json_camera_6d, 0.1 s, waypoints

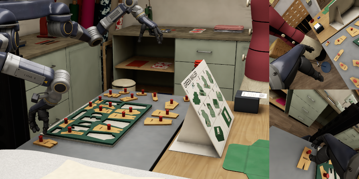R -367 157 1422, 1 96 29, -84 -15 51, 30, tips 15 25 124, 24 69 126, 6 69 125, -10 40 66, -22 39 59. L 82 -265 2003, 1 96 29, -93 -10 34, 96, tips 15 12 123, 23 -106 124, 6 -106 125, -10 -40 66, -21 -39 60. Base. Camera 612, -1 -96 -29
{"right": {"position": [-0.367, 0.157, 1.422], "rotation": [-0.535, 0.253, -0.806, -0.845, -0.147, 0.514], "gripper": 0.030, "thumb": [0.015, 0.025, 0.124], "index": [0.024, 0.069, 0.126], "middle": [0.006, 0.069, 0.125], "ring": [-0.010, 0.040, 0.066], "little": [-0.022, 0.039, 0.059]}, "left": {"position": [0.082, -0.265, 2.003], "rotation": [-0.358, 0.271, -0.894, -0.934, -0.096, 0.344], "gripper": 0.096, "thumb": [0.015, 0.012, 0.123], "index": [0.023, -0.106, 0.124], "middle": [0.006, -0.106, 0.125], "ring": [-0.010, -0.040, 0.066], "little": [-0.021, -0.039, 0.060]}, "base": [0.000, 0.000, 0.000]}

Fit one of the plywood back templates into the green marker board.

{"right": {"position": [-0.368, 0.161, 1.423], "rotation": [-0.519, 0.250, -0.818, -0.855, -0.142, 0.499], "gripper": 0.030, "thumb": [0.015, 0.025, 0.124], "index": [0.024, 0.069, 0.126], "middle": [0.006, 0.069, 0.125], "ring": [-0.010, 0.040, 0.066], "little": [-0.021, 0.039, 0.059]}, "left": {"position": [0.082, -0.265, 2.003], "rotation": [-0.358, 0.271, -0.894, -0.934, -0.095, 0.345], "gripper": 0.096, "thumb": [0.015, 0.012, 0.123], "index": [0.023, -0.106, 0.124], "middle": [0.005, -0.106, 0.125], "ring": [-0.010, -0.040, 0.066], "little": [-0.021, -0.040, 0.061]}, "base": [0.000, 0.000, 0.000]}
